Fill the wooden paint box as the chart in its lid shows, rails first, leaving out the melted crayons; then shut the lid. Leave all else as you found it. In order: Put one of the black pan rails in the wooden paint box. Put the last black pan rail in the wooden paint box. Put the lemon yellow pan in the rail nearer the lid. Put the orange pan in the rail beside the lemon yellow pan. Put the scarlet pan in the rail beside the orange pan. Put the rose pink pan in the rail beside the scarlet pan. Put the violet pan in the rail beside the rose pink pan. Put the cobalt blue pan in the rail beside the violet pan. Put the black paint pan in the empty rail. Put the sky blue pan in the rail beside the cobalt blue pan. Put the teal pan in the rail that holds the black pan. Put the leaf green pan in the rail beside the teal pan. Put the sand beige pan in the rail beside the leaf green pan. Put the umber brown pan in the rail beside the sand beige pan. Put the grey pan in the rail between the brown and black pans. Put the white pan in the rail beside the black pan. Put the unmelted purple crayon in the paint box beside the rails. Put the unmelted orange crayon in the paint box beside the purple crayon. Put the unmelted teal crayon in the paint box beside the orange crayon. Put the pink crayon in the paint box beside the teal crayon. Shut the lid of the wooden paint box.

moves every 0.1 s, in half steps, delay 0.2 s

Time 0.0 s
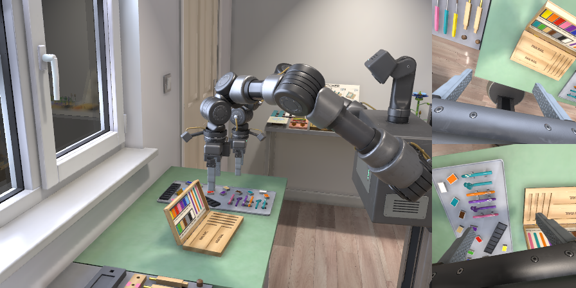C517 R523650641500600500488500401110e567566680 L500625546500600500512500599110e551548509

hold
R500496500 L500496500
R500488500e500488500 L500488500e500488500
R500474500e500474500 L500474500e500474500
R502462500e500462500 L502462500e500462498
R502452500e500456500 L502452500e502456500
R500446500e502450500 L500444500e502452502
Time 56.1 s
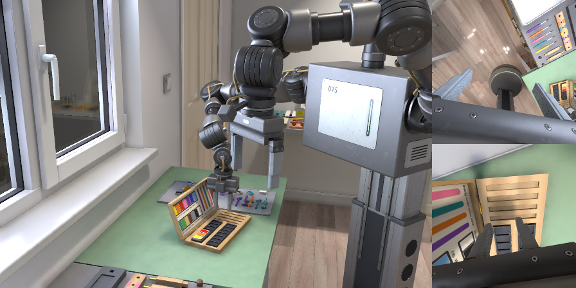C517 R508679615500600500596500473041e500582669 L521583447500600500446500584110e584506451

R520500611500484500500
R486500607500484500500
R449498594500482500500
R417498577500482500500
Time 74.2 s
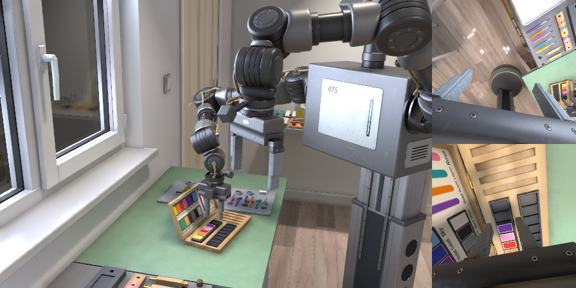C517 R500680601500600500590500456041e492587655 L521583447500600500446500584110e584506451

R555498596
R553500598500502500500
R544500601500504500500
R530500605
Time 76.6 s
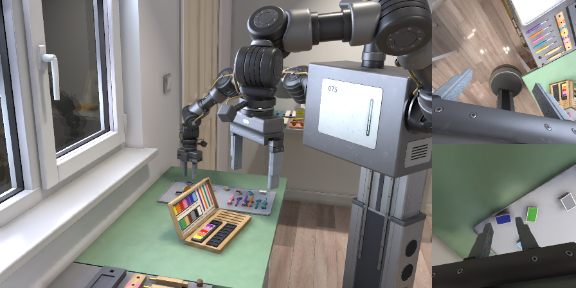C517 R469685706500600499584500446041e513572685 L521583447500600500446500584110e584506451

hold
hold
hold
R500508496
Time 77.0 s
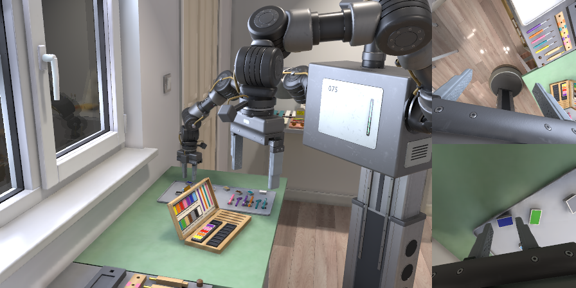C517 R469686706500600500584500446041e512574684 L521583447500600500446500584110e584506451

R500516494500498500500
R500520494
R500518498
R500516500
R500512500
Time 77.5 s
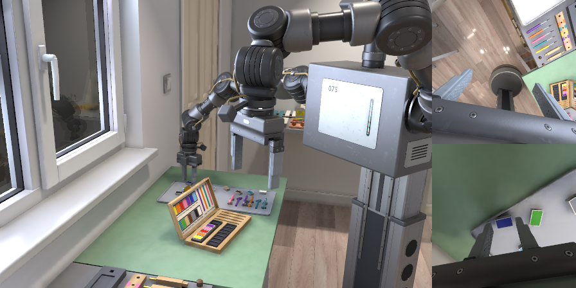C517 R469689705500600500585500447041e512576683 L521583447500600500446500584110e584506451

hold
hold
R502500500500500500487
hold
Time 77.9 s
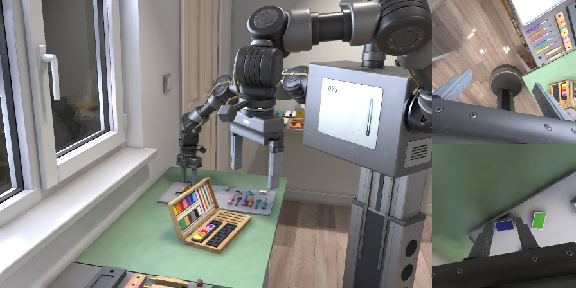C517 R469691705500600500585500447041e511578681 L521583447500600500446500584110e584506451

R500500500
hold
R500498500
R500490500
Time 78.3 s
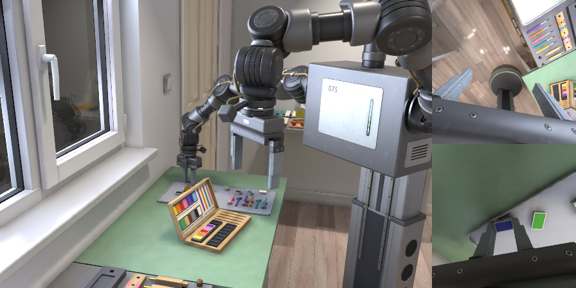C517 R469691705500600500585500447031e511578682 L521583447500600500446500584110e584506451

R502476498500500500497
R510456490
R519442475500498500500
R540448451
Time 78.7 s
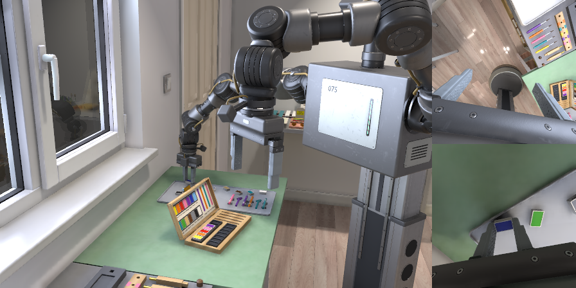C517 R469689705500600500585500447030e511576682 L520583447500600500446500584110e584506451

R560464428500498500500
R571482413
R573494409498496498500
R575500407498496498500
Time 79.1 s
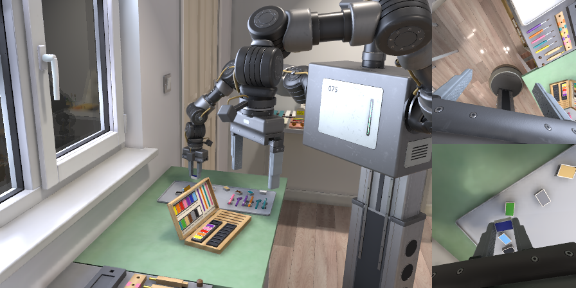C517 R478680694499600501585501448030e519564690 L521583447500600500446500584110e584506451

R573502409
R575500409500498500500
R575500409500496500500e504502504
R575500409e502508502
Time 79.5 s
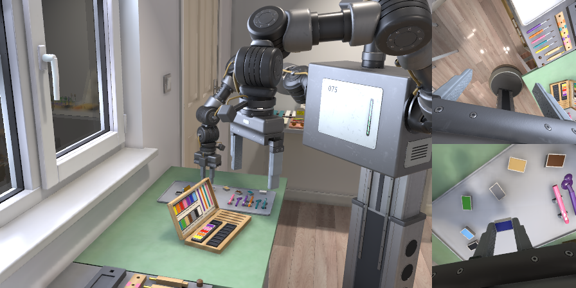C517 R492679676500600500586500450030e523558693 L521583447500600500446500584110e584506451

R573500409498496498500
R571500407
R567502404
R554500398500498500500
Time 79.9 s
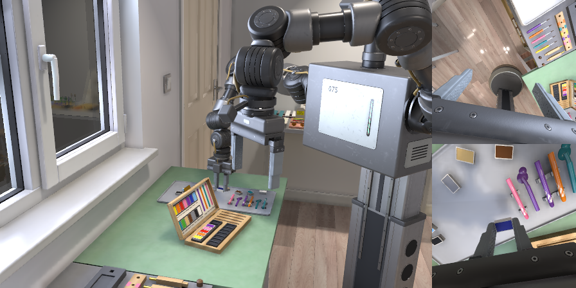C517 R507679658500600500588500452030e523559693 L521583447500600500446500584110e584506451

R536500391500496500500
R508500388
R482502389500496500500
R460500393
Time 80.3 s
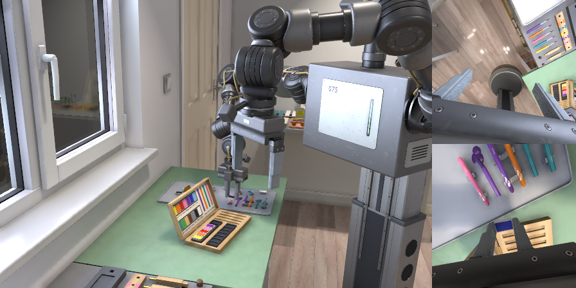C517 R517679637500600500589500454030e516568687 L521583447500600500446500584110e584506451

R448500400500498500500e433546414
R443502404500498498500e437534412
R445504410
R453510424500498500500
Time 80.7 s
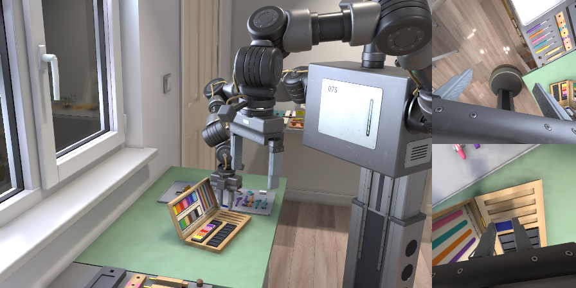C517 R508679615500600500589500455030e502581672 L521583447500600500446500584110e584506451

R464516441
R479520465500498502500
R491520484
R498514496
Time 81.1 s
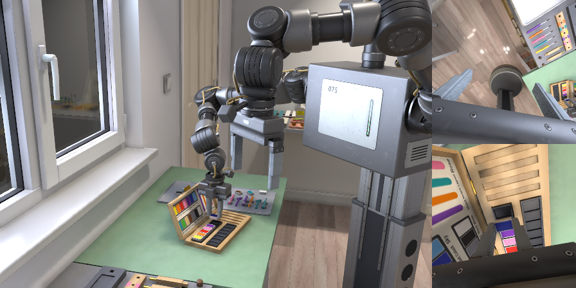C517 R499682601500600500590500456030e493586657 L521583447500600500446500584110e584506451

hold
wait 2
R502502500
R504504498
R504508498
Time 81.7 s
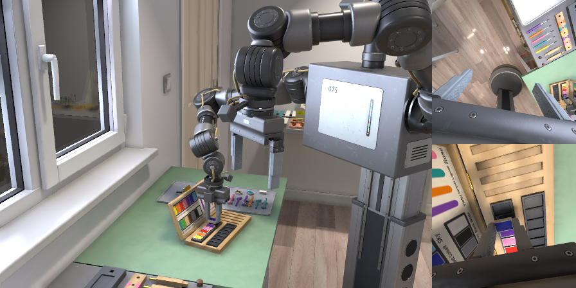C517 R498684600499600500590500457030e492588654 L521583447500600500446500584110e584506451

R502510500500500498500
R500512500
R500510500
R500508500
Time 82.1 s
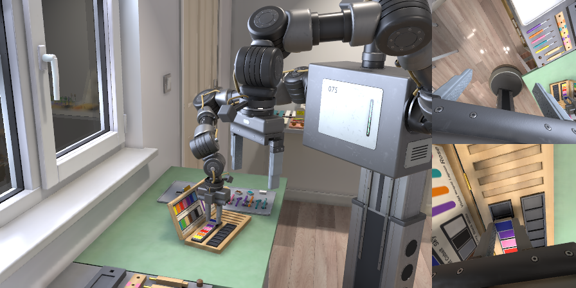C517 R499686600500600500590500457030e492589654 L521583447500600500446500584110e584506451

hold
R500502500
hold
hold
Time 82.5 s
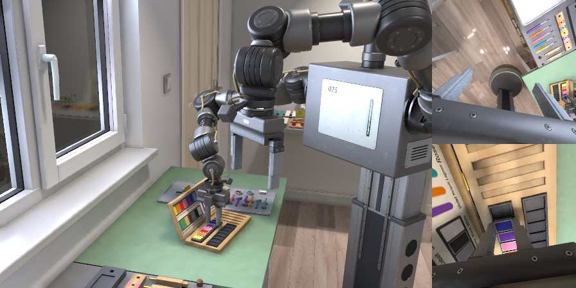C517 R499687600500600500590500457030e492590654 L521583447500600500446500584110e584506451

hold
R500500500500500500511
hold
R500498500
hold
R500494500
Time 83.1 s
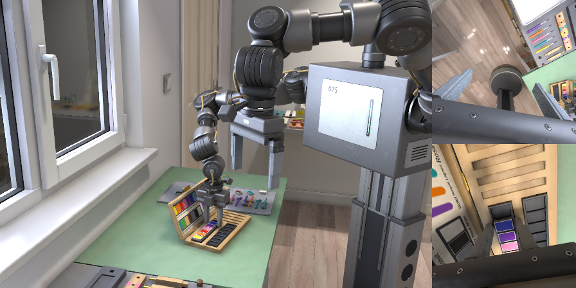C517 R499688600500600500590500457041e493590654 L521583447500600500446500584110e584506451

R500486500
R506472510
R517462527500498500500
R530464555500496500500
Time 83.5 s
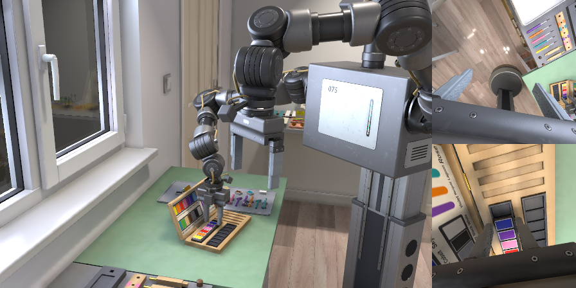C517 R499686600500600500590500457041e492590654 L521583447500600500446500584110e584506451

R543476581500496500500
R551490596500496500500
R554496602500494500500
R552498602500494500500
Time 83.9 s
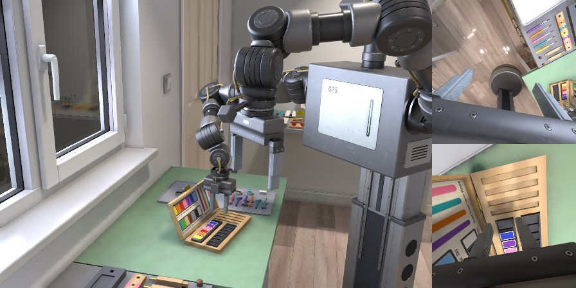C517 R505680612500600500591500459041e497584664 L521583447500600500446500584110e584506451

R550500604500494500500
R534500605500494500500
R510498608500494500500
R476498601500494500500
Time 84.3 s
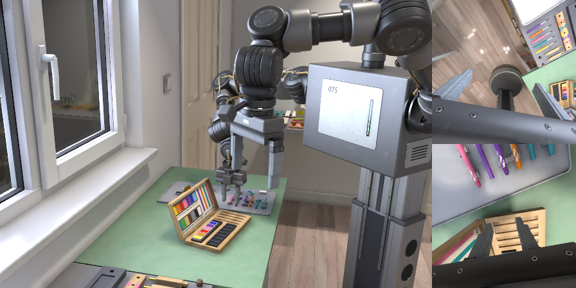C517 R516680633500600500593500463041e510575682 L521583447500600500446500584110e584506451

R441500588500494500500
R414500569500494500500
R400500556500496500500
R396500550500496500500
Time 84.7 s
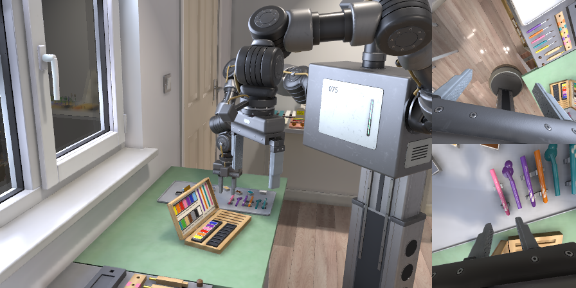C517 R509679652500600500594500467041e520562691 L521583447500600500446500584110e584506451

R396500548500494500500
R396498548500494500500
R396500548500494502500
R398502548500496502500
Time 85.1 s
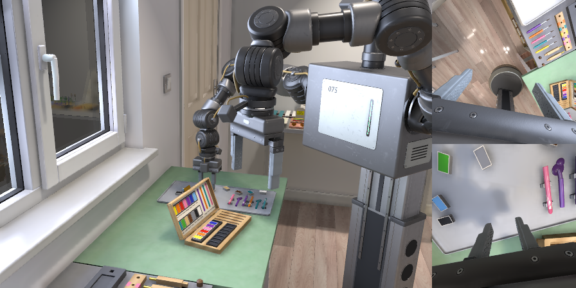C517 R488679663501600500595499470041e519563690 L521583447500600500446500584110e584506451

R402506545502496500500
R413514539502496500500
R433526530e461536461
R459532519502498502500
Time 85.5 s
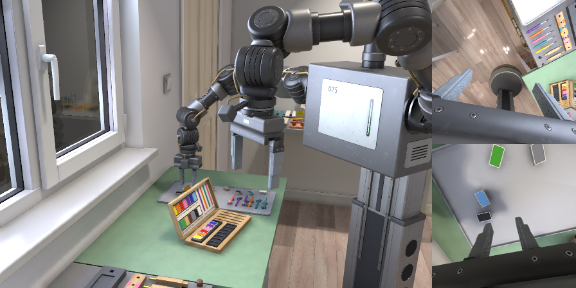C517 R468680672501600500596499473041e514568685 L521583447500600500446500584110e584506451

R478528509
R494520504
hold
hold
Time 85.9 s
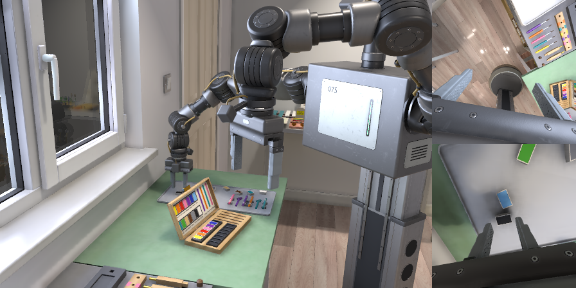C517 R460686676500600500597500475041e507575679 L521583447500600500446500584110e584506451

hold
R500512500
R500524500500502500500
R500526500
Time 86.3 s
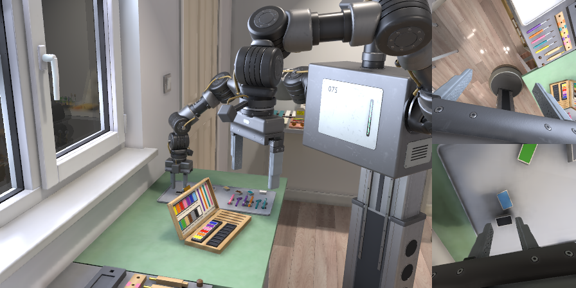C517 R460687676500600500597500475041e507576679 L521583447500600500446500584110e584506451

R500518500
hold
hold
hold
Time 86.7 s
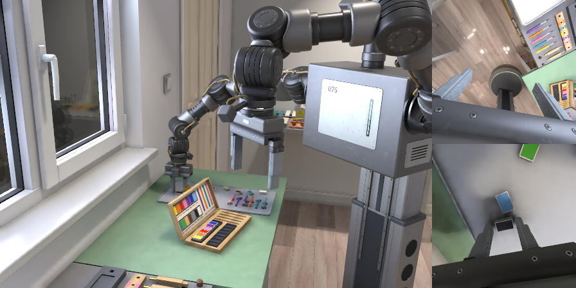C517 R460691676500600500597500474041e506579677 L521583447500600500446500584110e584506451

R500500500500500500487
hold
hold
hold
R502494498
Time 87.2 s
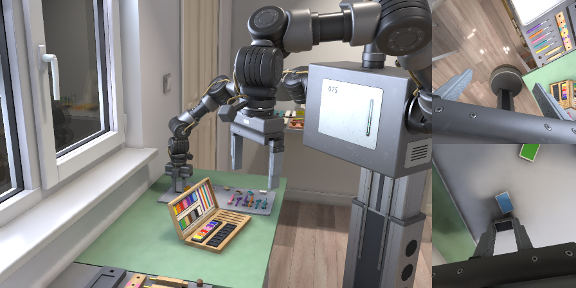C517 R460691676500600500597500474031e506579677 L521583447500600500446500584110e584506451

R502484498500500500497
R508466498
R518448491
R545444480498502500500
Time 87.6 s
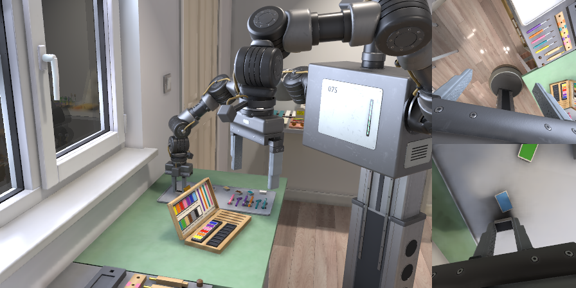C517 R460689676500600500597500474030e506578677 L521583447500600500446500584110e584506451

R575458465498504500500
R599476457500506500500
R608490450
R610498450500504500500
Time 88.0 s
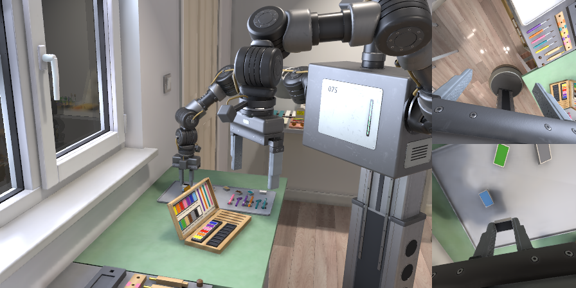C517 R471680671500600500596500472030e513569685 L521583447500600500446500584110e584506452

R610500448498506498500
R610500448498506498500
R610500450500506498500
R606500444500506500500
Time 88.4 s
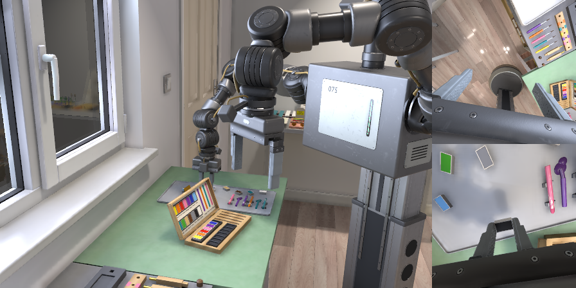C517 R493679661500600500595500468030e520563690 L521583447500600500446500584110e584506452

R598500437
R583500421498504498500
R563500404498506498500
R534502391500506498500
